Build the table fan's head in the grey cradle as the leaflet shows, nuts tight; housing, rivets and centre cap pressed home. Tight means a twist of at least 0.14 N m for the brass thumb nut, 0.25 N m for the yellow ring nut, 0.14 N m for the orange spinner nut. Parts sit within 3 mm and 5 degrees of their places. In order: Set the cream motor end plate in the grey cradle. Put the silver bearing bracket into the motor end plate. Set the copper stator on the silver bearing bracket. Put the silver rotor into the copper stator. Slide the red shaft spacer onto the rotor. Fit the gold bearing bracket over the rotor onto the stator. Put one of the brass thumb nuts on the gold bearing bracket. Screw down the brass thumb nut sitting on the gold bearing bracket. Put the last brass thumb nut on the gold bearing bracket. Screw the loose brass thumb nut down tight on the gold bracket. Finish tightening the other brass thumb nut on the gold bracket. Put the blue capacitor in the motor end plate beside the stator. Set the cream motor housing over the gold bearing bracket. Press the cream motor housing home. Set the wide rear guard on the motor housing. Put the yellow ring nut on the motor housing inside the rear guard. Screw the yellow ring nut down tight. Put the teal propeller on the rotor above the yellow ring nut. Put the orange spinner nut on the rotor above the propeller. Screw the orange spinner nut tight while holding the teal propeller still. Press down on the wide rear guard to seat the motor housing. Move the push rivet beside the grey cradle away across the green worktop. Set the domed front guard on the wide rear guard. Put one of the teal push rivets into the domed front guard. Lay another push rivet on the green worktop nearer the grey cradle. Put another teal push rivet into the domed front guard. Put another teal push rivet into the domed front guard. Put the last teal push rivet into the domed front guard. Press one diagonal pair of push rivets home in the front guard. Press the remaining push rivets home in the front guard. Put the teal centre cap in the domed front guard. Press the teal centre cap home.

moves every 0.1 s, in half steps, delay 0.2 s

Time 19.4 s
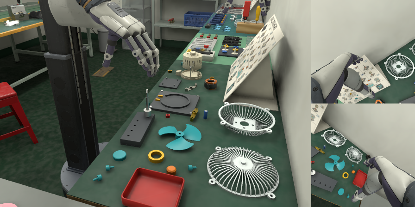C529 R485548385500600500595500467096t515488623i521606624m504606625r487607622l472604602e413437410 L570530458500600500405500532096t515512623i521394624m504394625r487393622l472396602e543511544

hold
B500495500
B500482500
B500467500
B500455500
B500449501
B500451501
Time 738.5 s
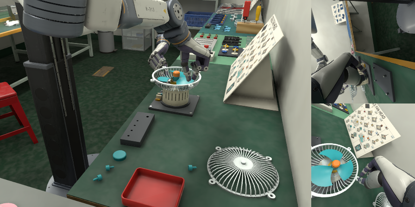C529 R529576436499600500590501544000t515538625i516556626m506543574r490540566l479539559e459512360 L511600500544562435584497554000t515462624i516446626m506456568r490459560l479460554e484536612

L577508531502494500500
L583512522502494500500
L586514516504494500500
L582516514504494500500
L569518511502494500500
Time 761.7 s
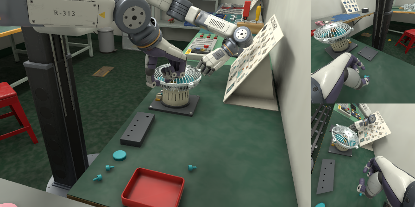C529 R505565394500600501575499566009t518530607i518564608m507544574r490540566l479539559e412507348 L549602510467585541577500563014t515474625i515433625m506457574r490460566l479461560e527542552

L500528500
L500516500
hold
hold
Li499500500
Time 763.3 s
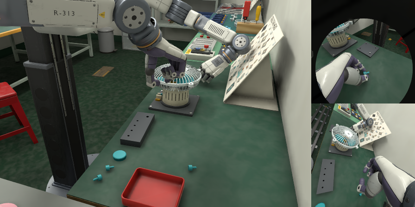C529 R505565394500600501575499566009t518530607i518564608m507544574r490540566l479539559e412507348 L549609509467585541577499564002t516465625i515440626m506457574r490460566l479461560e526545549

Lm500500497
Lt500487496i502514495m500500497r500500497l501500497
Lm500500497r500500497
hold
Lm500500497r500500497l500500498
hold
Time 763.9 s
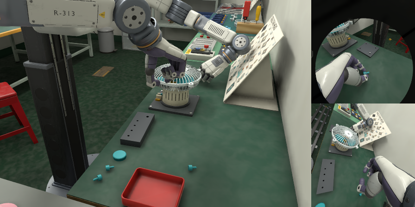C529 R505565394500600501575499566009t518530607i518564608m507544574r490540566l479539559e412507348 L549609509466585541577499564000t516464625i516441626m506456569r490460562l479461556e526545549

Lm500500497r500499497l500500498
hold
L502500500m500500497l500499498
hold
Lt501487496m500499498r499499499
hold
Lt501489496i502512496m500499499r500499499l500499500
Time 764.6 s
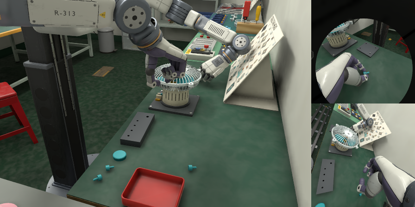C529 R505565394500600501575499566009t518530607i518564608m507544574r490540566l479539559e412507348 L549609509467585541577499564000t516464625i516441626m506456564r490459557l479460552e526545549

Lt500495499i501505499
Lt500501500i500499500m500501501r501501501l500501500
Lt500503500i500497500m500501501r500501501l500501500
Lt500505500i499495500
Lt500510499i499491499m500500502r500500502l500500503
Lt499508499m500503504r500499504l501501503
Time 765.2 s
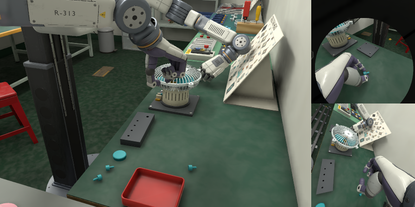C529 R505565394500600501575499566009t518530607i518564608m507544574r490540566l479539559e412507348 L549609509467585541577499564004t516466625i516439626m507456564r491460558l478460552e526545549

Lt499505499i499493499m500501507r500500505l501501506
Li500499500m500500505
L498498500t500499500i500501500m500500504
L498494502m500500502r500500502
L500484502i500502500m500500502l500500501
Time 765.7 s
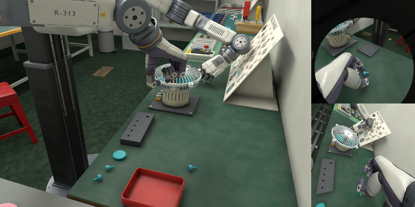C529 R505565394500600501575499566009t518530607i518564608m507544574r490540566l479539559e412507348 L549609509467585541577499564015t515474624i515430625m507457570r490460563l479462558e526545549

L500472502m500499502r500500502l500500501
L500464500r500500502
L500464500l500499501e507482513
L500472500m499499501e509478511
L500482500e509482507
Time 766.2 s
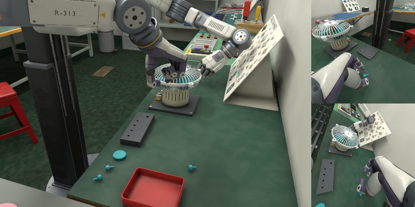C529 R505565394500600501575499566009t518530607i518564608m507544574r490540566l479539559e412507348 L549603510467585541577499564014t515473624i515432625m507457573r491460565l479461559e527543552

L500490500
R500500500 L500496500m500500501
hold
hold
hold
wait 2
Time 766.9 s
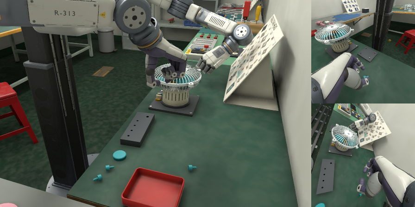C529 R505565394500600501575499566009t518530607i518564608m507544574r490540566l479539559e412507348 L549599510467585541577499564014t515474624i515432625m506457574r491460566l479461560e528540554

hold
hold
L500500498500502500500
L498502498
L498502496498504500500
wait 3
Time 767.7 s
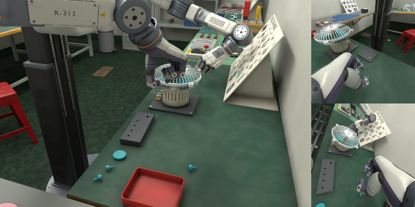C529 R505565394500600501575499566009t518530607i518564608m507544574r490540566l479539559e412507348 L549600509467585541578500562014t515474624i515432625m506457574r491460566l479461560e528540553

L500510500500500502500
L498520500
L498532500
L500538500
L500534500
L500526498
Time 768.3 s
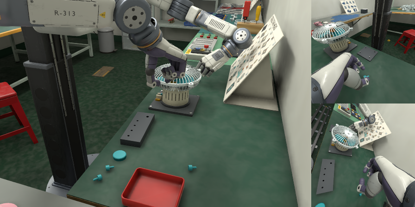C529 R505565394500600501575499566009t518530607i518564608m507544574r490540566l479539559e412507348 L549603509467585541578501562014t515474624i515432625m506457574r491460566l479461560e528542551

L500516500
L500508500
hold
hold
Lt500498500i501503500
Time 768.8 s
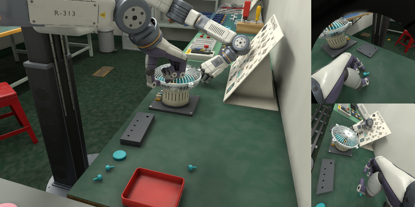C529 R505565394500600501575499566009t518530607i518564608m507544574r490540566l479539559e412507348 L549609509467585541578500562014t516473624i515432625m506457574r491460566l479461560e527544548

Lt500494499i501507499m500500498r500500498l500500498
Lt500489497i501511497m500500497r500500497l501500497
Lt500489497i501510497m500500497
Lt500492498m500500497r499500497l501499497
Lt500498500i500502500m500500497r499500497
Lt500502501i500499501m500500497l500500498
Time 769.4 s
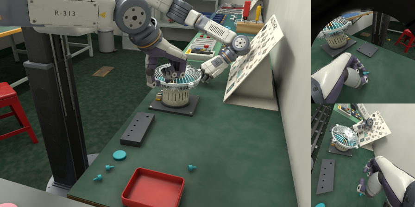C529 R505565394500600501575499566009t518530607i518564608m507544574r490540566l479539559e412507348 L549609509467585541578500562002t516465622i516441623m506457571r491460563l479461557e527544548

Lm500500497r500500497l500500498
Lt500500501i500501500m500500497r500499498
Lt500499500m500499498
hold
Lt500498500
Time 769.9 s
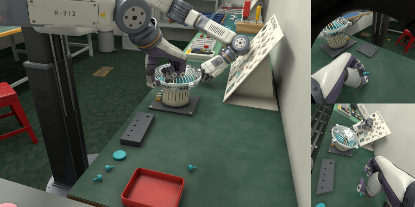C529 R505565394500600501575499566009t518530607i518564608m507544574r490540566l479539559e412507348 L549609509467585541578500562003t516467623i516440624m506457567r490459559l479460554e527544548

Lm500500501
hold
hold
hold
Li500502500
hold
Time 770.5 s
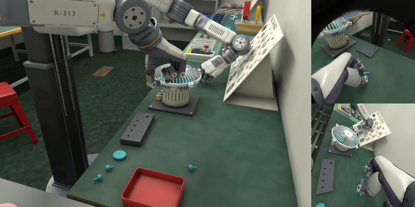C529 R505565394500600501575499566009t518530607i518564608m507544574r490540566l479539559e412507348 L549609509467585541578500562003t516466624i516440624m506456567r490459559l479460554e527544548

hold
Lt499497499i500503499
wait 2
L500498500
L500494500
L498482498498500498500t500497500
